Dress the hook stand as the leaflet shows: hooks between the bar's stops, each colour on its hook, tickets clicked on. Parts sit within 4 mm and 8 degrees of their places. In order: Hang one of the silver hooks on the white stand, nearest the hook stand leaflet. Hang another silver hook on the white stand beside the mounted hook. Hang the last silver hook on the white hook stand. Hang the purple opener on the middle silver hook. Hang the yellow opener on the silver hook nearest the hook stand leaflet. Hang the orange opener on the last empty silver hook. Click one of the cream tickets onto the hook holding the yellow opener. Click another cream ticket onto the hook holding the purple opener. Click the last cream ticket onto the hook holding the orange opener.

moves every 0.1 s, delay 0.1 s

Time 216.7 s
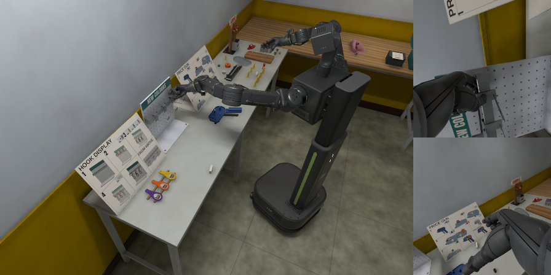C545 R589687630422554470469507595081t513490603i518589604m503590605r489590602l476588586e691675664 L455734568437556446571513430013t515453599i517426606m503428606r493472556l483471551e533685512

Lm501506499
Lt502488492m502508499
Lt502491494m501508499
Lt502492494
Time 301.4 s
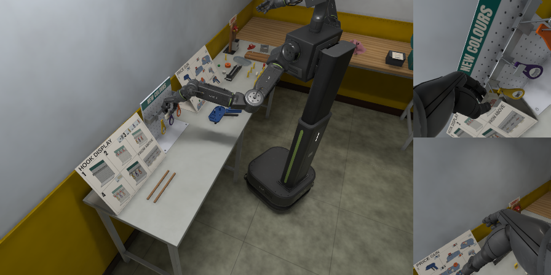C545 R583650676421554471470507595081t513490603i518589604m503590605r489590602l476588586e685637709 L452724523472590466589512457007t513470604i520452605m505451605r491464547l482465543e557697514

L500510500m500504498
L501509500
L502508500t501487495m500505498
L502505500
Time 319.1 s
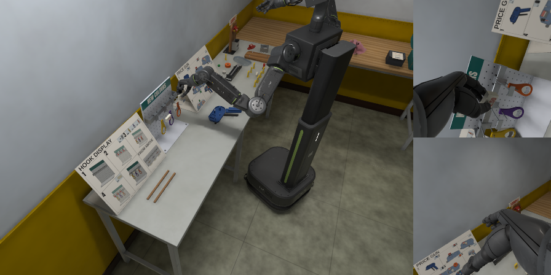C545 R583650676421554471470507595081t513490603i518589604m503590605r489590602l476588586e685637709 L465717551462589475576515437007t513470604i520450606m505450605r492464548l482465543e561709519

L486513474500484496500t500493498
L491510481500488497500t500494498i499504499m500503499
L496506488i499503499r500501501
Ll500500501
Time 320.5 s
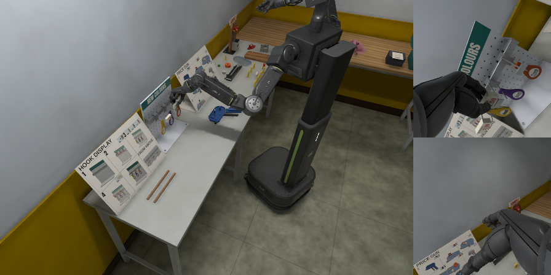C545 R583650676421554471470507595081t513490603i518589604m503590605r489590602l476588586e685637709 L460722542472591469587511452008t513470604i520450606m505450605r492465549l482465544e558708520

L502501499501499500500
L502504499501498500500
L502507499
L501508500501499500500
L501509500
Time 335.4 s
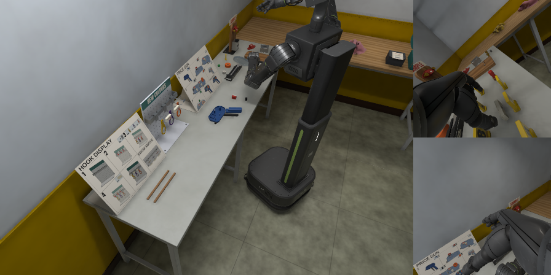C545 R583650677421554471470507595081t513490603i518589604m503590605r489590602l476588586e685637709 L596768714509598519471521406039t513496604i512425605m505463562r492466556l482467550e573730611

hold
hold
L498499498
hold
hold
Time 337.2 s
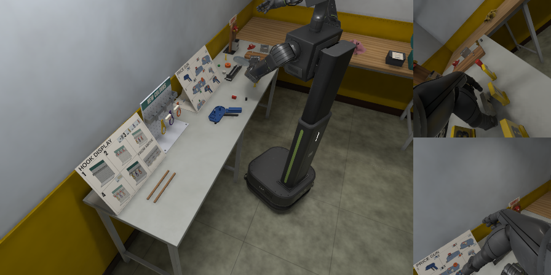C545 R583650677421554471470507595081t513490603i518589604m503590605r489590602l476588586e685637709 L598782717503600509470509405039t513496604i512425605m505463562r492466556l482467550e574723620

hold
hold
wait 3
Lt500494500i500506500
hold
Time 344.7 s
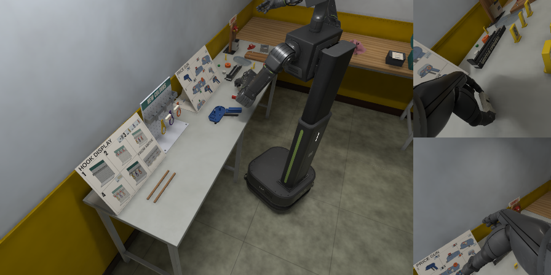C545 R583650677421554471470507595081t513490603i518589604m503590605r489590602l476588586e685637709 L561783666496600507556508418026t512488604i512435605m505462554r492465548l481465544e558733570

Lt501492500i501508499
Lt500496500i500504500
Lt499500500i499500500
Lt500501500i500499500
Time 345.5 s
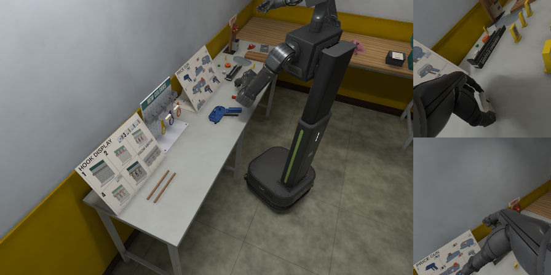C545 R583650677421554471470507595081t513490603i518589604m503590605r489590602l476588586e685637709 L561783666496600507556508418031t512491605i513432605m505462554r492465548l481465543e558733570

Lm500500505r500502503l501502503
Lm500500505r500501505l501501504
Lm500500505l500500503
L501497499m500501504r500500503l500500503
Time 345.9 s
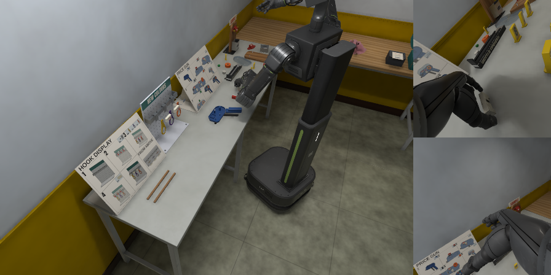C545 R583650677421554471470507595081t513490603i518589604m503590605r489590602l476588586e685637709 L561783666496600507556508418038t512495605i513427605m505463560r492466553l482467547e558733570

L501492499
L500485499r500500502
L500476500l500500501
L500471500
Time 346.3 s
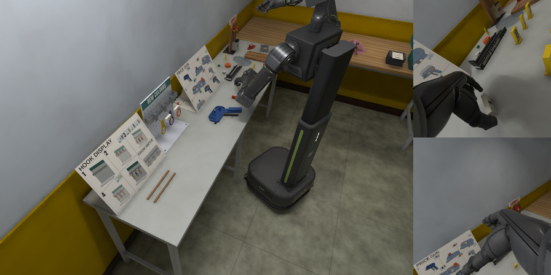C545 R583650677421554471470507595081t513490603i518589604m503590605r489590602l476588586e685637709 L561779666496600507556508418038t513495604i513426605m505464562r492466555l482467549e557733570

L501472500
L501479499
L501488499
hold
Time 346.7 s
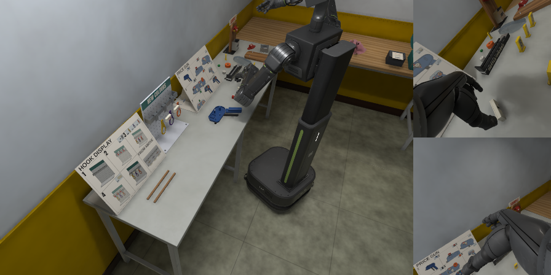C545 R583650677421554471470507595081t513490603i518589604m503590605r489590602l476588586e685637709 L561771666496600507556508418038t513495605i513426605m505464562r492466555l482467550e555732570

hold
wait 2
Lt500502500i501498500m500500503
Lt500506500i503492500m499497518
Lt500512500i505488500m499477537
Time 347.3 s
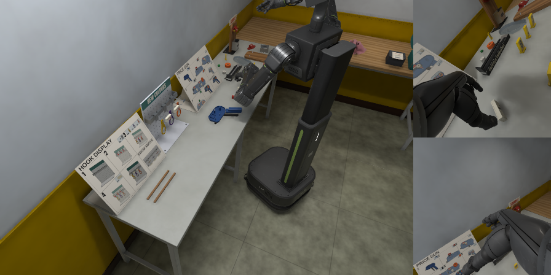C545 R583650677421554471470507595081t513490603i518589604m503590605r489590602l476588586e685637709 L561771666496600507556508418039t513496605i513425605m505464564r492466555l482467550e555732570

Lt500513499i505488499m500456538
Lt500509498i504493498m501453522
hold
Lm501485500
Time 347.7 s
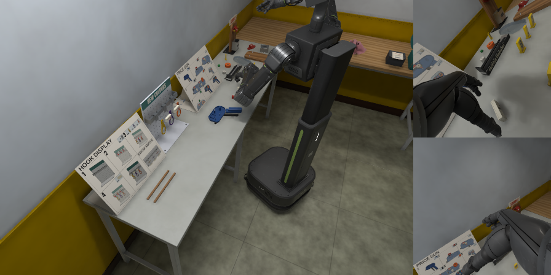C545 R583650677421554471470507595081t513490603i518589604m503590605r489590602l476588586e685637709 L561771666496600507556508418081t513509604i519413605m505420606r492466555l482467550e555732570

Lt500501500i501497499
Lm500497500
hold
L500499499t500492501i500503500m500503499
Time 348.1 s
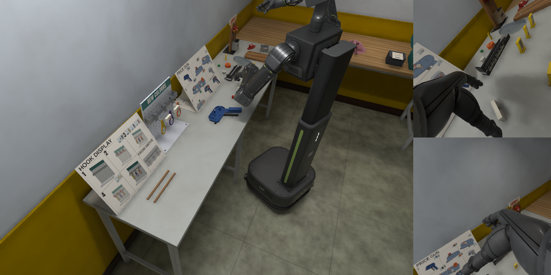C545 R583650677421554471470507595081t513490603i518589604m503590605r489590602l476588586e685637709 L561771666496600507556508418081t512511603i520412605m505410605r492466555l482467550e555732570

L501496499502502501500t500488502i500509501m500508500
L501493498503504503500t500488501i500511500m500512500
L501488497506508506500t500488500m500513500
L501483496508511508500t500490500i500503498m500512500
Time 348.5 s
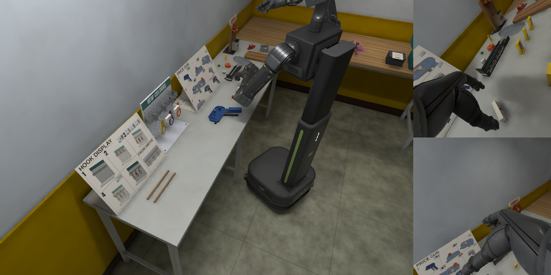C545 R583650677421554471470507595081t513490603i518589604m503590605r489590602l476588586e685637709 L561769666493599510552512416061t513497605i519425606m505422605r492466555l482467550e554731569

L502481496510514509500t500489500i500506499m500512500
L502480495512516510500t500495500i500511500m500511500
L502482495512517511500t500496500i500511500m500505500
L501484495512518511500t500497500i500505500m500504500
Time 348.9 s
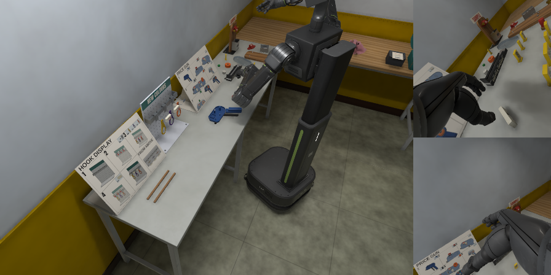C545 R583650677421554471470507595081t513490603i518589604m503590605r489590602l476588586e685637709 L561762665485596524535528411040t513488605i520434605m505435605r492466555l482467550e550727562

L501488495510519511500i500503500
L501490495509520511500t500500499m500501500e484481483
L501492495509521511500t500495499i500504499m500503499r500500499l501500500e484480485
L501493495508521511500t500498500i500501500m500501500r500500501
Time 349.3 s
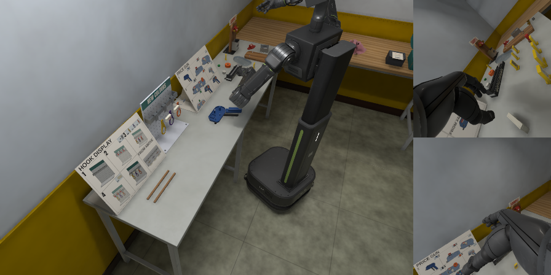C545 R583650677421554471470507595081t513490603i518589604m503590605r489590602l476588586e685637709 L561759664480590539509541409035t513485604i520438605m505438605r492466555l482467550e546722556

L501495495507521510500i500499500m500499500
L501497495505521510500m500499500
L500499495504522510500m500499500
L500501496503522510500
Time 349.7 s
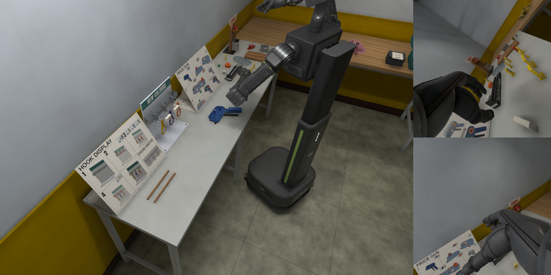C545 R583650676421554471470507595081t513490603i518589604m503590605r489590602l476588586e685637709 L561757663480584550482546413034t513484605i520437605m505437605r492466556l482467550e541715552

L500503496502523509500r500500499
L500505496501523509500
L501507496499523509500
L500509497498522509500
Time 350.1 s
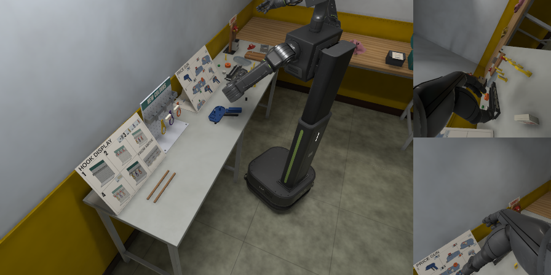C545 R583650676421554471470507595081t513490603i518589604m503590605r489590602l476588586e685637709 L561759662485582556454544423034t513484605i520437605m505437605r492466555l482467550e535708554

L500511497496522509500
L500513497495522509500
L500516497493522509500
L500519497492521509500
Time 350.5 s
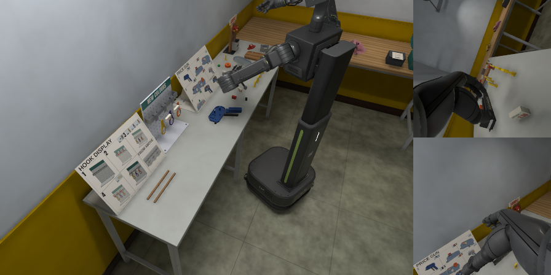C545 R583650676421554471470507595081t513490603i518589604m503590605r489590602l476588586e685637709 L562763662490583555432535436034t513484605i520437605m505437605r492466555l482467550e528698563

L499522497491519508500
L499522497490517508500
L499519498492514506500
L500514498494510505500
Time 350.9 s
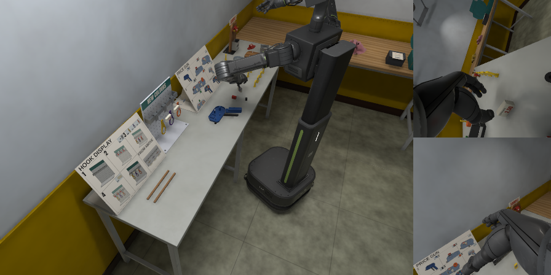C545 R583650677421554471470507595081t513490603i518589604m503590605r489590602l476588586e685637709 L561771661493587549417523448034t513484605i520437605m505437605r492466555l482467550e524690575

L501508498496506503500
hold
L501501499
hold
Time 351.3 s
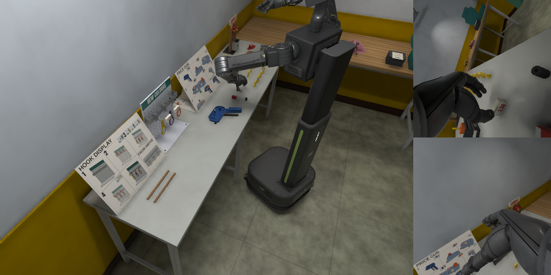C545 R583650676421554471470507595081t513490603i518589604m503590605r489590602l476588586e685637709 L561773660494589546414519452034t513484605i520437605m505437605r492466555l482467550e524688579

hold
hold
L500503502
L500508505
L500514508
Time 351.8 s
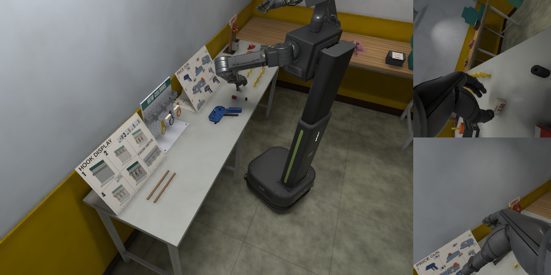C545 R583650676421554471470507595081t513490603i518589604m503590605r489590602l476588586e685637709 L561774661494589546414519452034t513484605i520437605m505437605r492466555l482467550e525689580

L501518510
L500518510
L500517508
L500512506
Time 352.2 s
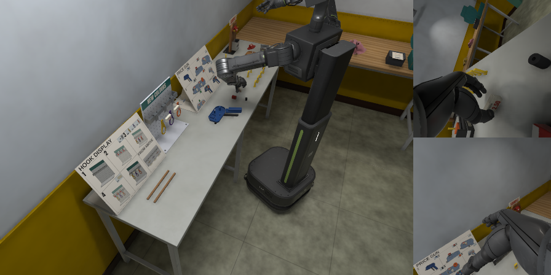C545 R583650677421554471470507595081t513490603i518589604m503590605r489590602l476588586e685637709 L561780665494589546414519452034t513484605i520437605m505437605r492466555l482467550e527694584

L500508504
hold
hold
hold
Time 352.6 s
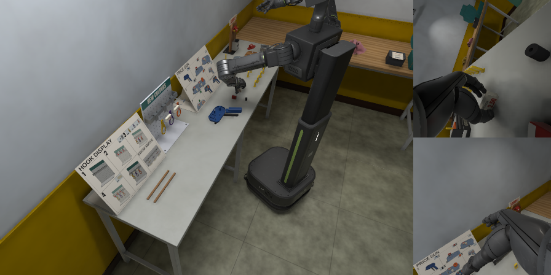C545 R583650676421554471470507595081t513490603i518589604m503590605r489590602l476588586e685637709 L561783666494589546414519452034t513484605i520437605m505437605r492466555l482467550e528696585

Lt500497500i500503500m500502500
Lt500491500i500508500m500508500
Lt500488500i500512500m500511500
Lt500490500i500511500m500511500
Lt501489497i500505499m500504499
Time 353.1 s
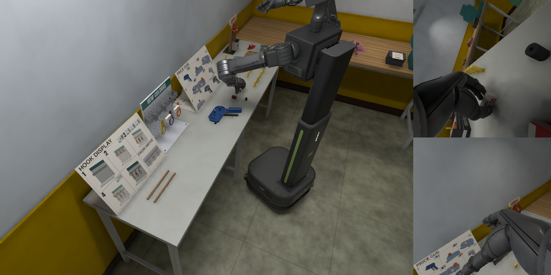C545 R583650677421554471470507595081t513490603i518589604m503590605r489590602l476588586e685637709 L561783666494589546414519452013t513473605i520448606m505448605r492466555l482467550e528696585

Lt500499500i500502500m500501500
Lt500496499i500503499m500502499
Lt501487495i499509497m500509497r500500498l500500499
Lt503475488i498514494m499513494l500500498
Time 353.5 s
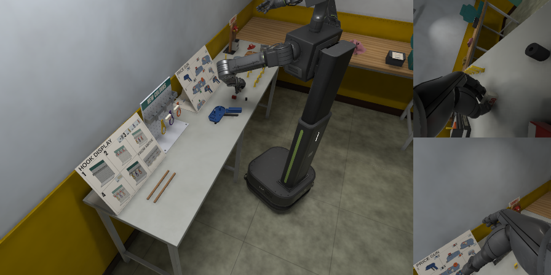C545 R583650677421554471470507595081t513490603i518589604m503590605r489590602l476588586e685637709 L561783666494589546414519452008t513470604i520451605m505450605r492466555l482467549e528696585

Lt503474487m499512494r500500497
Lt503477489m499511495l500500498
L501498499t503479490i497512495r500500498l500500498
L501495499t502480491i497511496m499510495r500500498
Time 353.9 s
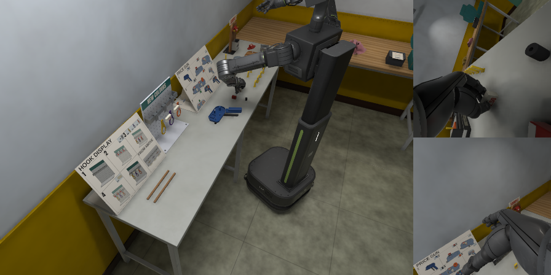C545 R583650677421554471470507595081t513490603i518589604m503590605r489590602l476588586e685637709 L561782666494589546414519452006t513469603i520451605m505450605r492466552l482467547e528696585

L501490499t502482493i498510497m500509496r500500498l500499498
L501485500t502484494i499509497m500508497r500500498
L501479499t502485494m500507497r500500498l500499498
L501475499t501487495i499507497m499506497r500499498
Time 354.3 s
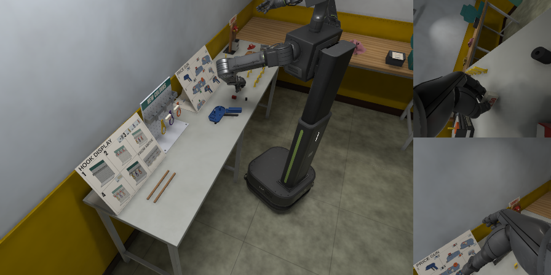C545 R583650677421554471470507595081t513490603i518589604m503590605r489590602l476588586e685637709 L561778666494589546414519452006t513470604i520451605m506451605r492466550l482466545e526692585

L500477499t501489496i499506498m499505498l500499498
L501482499t501490497
L501489500t501489496r499499499
hold
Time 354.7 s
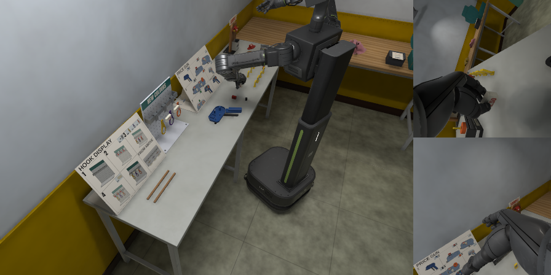C545 R583650676421554471470507595081t513490603i518589604m503590605r489590602l476588586e685637709 L561772666494589546414519452007t513470604i520451605m505451605r492465548l482465543e525687584

hold
hold
Lt501487495r500499499
Li499507497m500506497
L499497497500498500500
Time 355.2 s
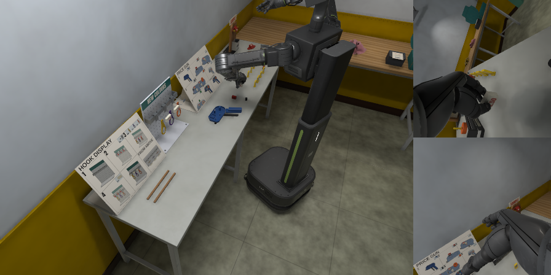C545 R583650677421554471470507595081t513490603i518589604m503590605r489590602l476588586e685637709 L561771666494589546414519452007t513470604i520451605m505450605r491464547l482465543e524686584

L496493493500496500500
L490485487500492500500t502485495
L484477480500487500500t502483493i498508497m500507496
L477471473500483500500
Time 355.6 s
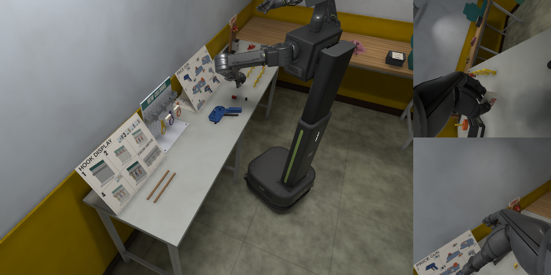C545 R583650677421554471470507595081t513490603i518589604m503590605r489590602l476588586e685637709 L559768663491589545417519447007t513470604i520451605m505451604r491464547l482465543e523684578

L473466467500479500500i498509497
L470465464499477501500t502483493m499508497
L469466463499476501500t502482493i498510496
L469467463499476500500
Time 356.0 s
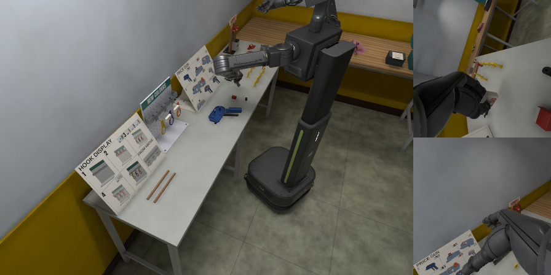C545 R583650676421554471470507595081t513490603i518589604m503590605r489590602l476588586e685637709 L549757652480589541432518429006t513470604i520451605m505451604r491464547l482465543e523676560

L469469463499476500500t502483494i498509497
L469470463499476500500t502484494i499508497
L468472462499476500500t502485495m500507497e522495445
L468473462499476500500t501487495i499508497m500506497e526500444
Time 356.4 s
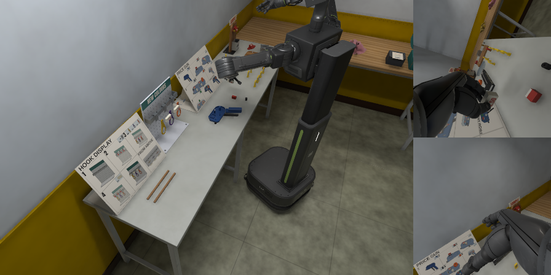C545 R583650676421554471470507595081t513490603i518589604m503590605r489590602l476588586e685637709 L538747639469589533455517413006t513470604i519451605m505451605r491464547l482465543e528671541

L467475461499476501500t501488496i499507498m500505498
L467475461499476501500t501489496i499506498
L466476462499476501500
L466477462499475500500t501490497i499505498m499504498
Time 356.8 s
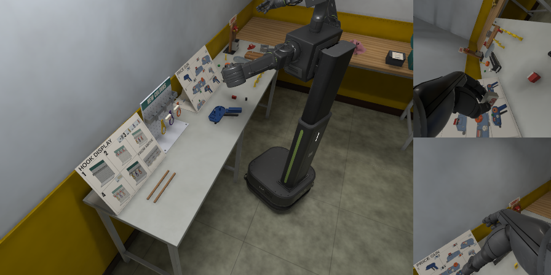C545 R583650676421554471470507595081t513490603i518589604m503590605r489590602l476588586e685637709 L526738626461589523481516403007t513470604i520451605m506451605r491464547l482465543e538672524

L466478462499475500500t501491497
L466479461499475500500t501490497
L465480461499476501500
L465481460499476501500t501488496i499506498m500505498
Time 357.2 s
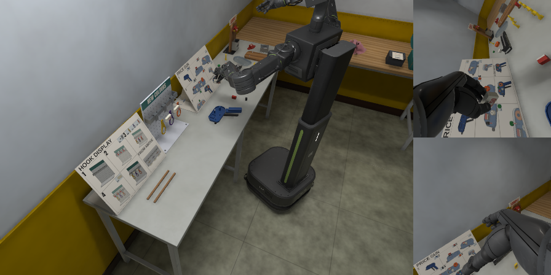C545 R583650676421554471470507595081t513490603i518589604m503590605r489590602l476588586e685637709 L515731612457590510509515402007t513471604i520451605m505451604r491464547l482465543e548672514

L464482461499475501500
L464484460499475500500t501487496
L463485460499475500500
L463486460499475500500t501488496
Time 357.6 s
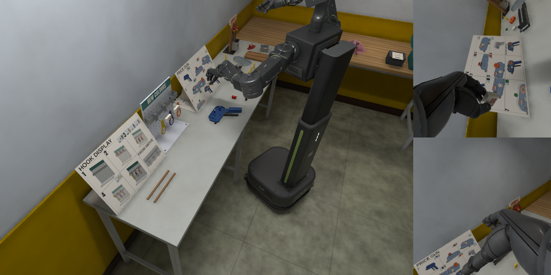C545 R583650676421554471470507595081t513490603i518589604m503590605r489590602l476588586e685637709 L503726598456590497536514408007t513470604i520451605m505451605r491464547l482465543e554672509

L463488460499475501500
L463489459499476501500t501490497
L462490459499476501500i499505498
L461492458500475501500t501491497m500504498e501503499
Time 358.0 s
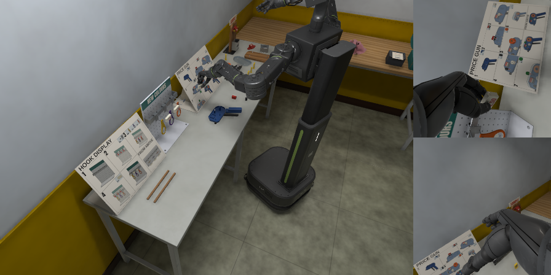C545 R583650676421554471470507595081t513490603i518589604m503590605r489590602l476588586e685637709 L490722584459590484560513421007t513470604i520451605m505451605r491464547l482465543e557672507

L461495458500475501500e497503502
L462498459500476501500e495505504
L464500462500478501500t501490497
L470501468499481501500t501488496m500505498
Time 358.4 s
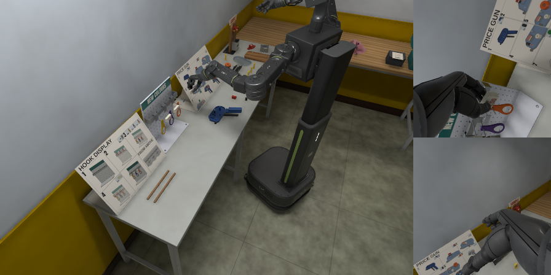C545 R583650676421554471470507595081t513490603i518589604m503590605r489590602l476588586e685637709 L478721569465590474580514441007t513471604i520451605m505451604r491464547l482465543e556673508

L478501476499486501500i499506498
L486500485499491501500
L493500492500495501500
hold
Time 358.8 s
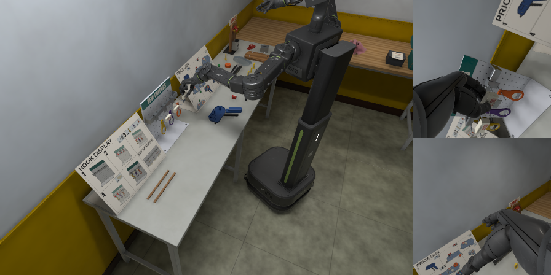C545 R583650676421554471470507595081t513490603i518589604m503590605r489590602l476588586e685637709 L470722561470590468588514454007t513471604i520451605m506451604r491464547l482465543e554673509

L500499499
hold
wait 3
L502499500t502489496i499505498
hold
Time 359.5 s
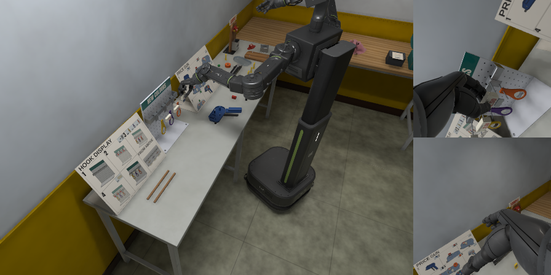C545 R583650676421554471470507595081t513490603i518589604m503590605r489590602l476588586e685637709 L470722561470590468589514456007t513471604i520451605m506451604r491464547l482465543e554673509

hold
L502500500499499499500
L502501501499499498500t501486495i499507498m499506497
L501503501499498496500
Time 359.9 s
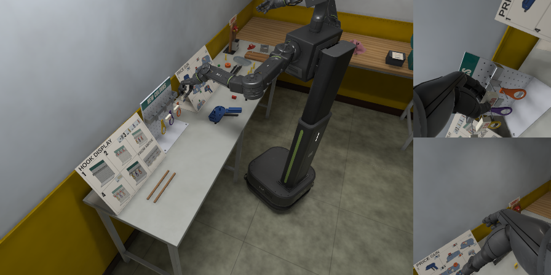C545 R583650676421554471470507595081t513490603i518589604m503590605r489590602l476588586e685637709 L470722561470590467589513456007t513470604i520451605m506451604r491464547l482465543e553673510

L500504501499498496500
L500506501499498497500t502486495
L500507501499499498500
L501509500
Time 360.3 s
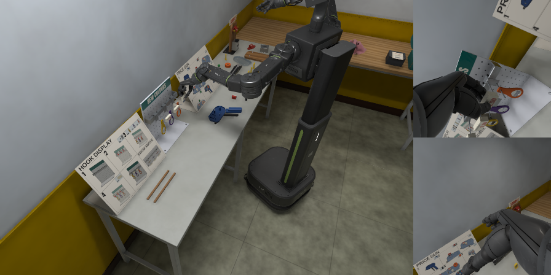C545 R583650676421554471470507595081t513490603i518589604m503590605r489590602l476588586e685637709 L470724561475591466590509458007t513470604i520451605m505451604r491464547l482465543e551672511

L501509500t501487496
L501509500m500505498
L501507500
Lt501488496i499506498
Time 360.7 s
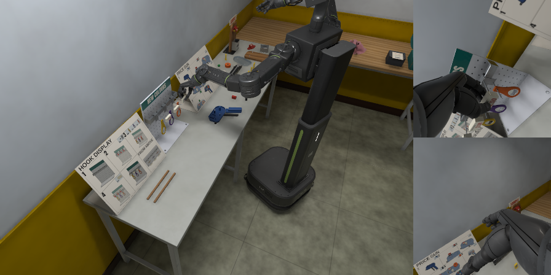C545 R583650676421554471470507595081t513490603i518589604m503590605r489590602l476588586e685637709 L469727561476591465590508458007t513470604i520451605m505451604r491464547l482465543e550672512

Lt501490496
L502500500t501491497i499505498m499504498
hold
Lt501490497
